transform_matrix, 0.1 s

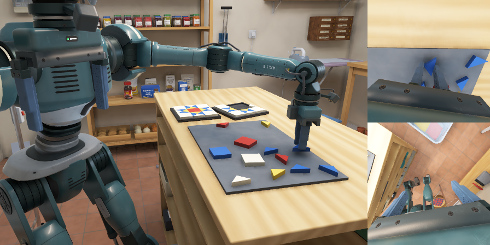R 355 -217 253, 0 0 -100, 0 -100 0, 110. L 601 353 40, -1 0 -100, 51 -86 0, 25. Base. Camera 725 -475 376, -51 79 -33, 84 54 -2
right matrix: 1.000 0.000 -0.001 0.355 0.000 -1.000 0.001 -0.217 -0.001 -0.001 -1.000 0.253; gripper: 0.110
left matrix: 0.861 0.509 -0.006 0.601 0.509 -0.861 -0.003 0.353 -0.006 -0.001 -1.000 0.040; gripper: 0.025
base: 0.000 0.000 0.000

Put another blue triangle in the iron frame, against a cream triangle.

right matrix: 1.000 0.000 0.000 0.355 0.000 -1.000 0.001 -0.217 0.000 -0.001 -1.000 0.253
left matrix: 0.847 0.531 0.000 0.586 0.531 -0.847 -0.009 0.372 -0.005 0.008 -1.000 0.057; gripper: 0.018
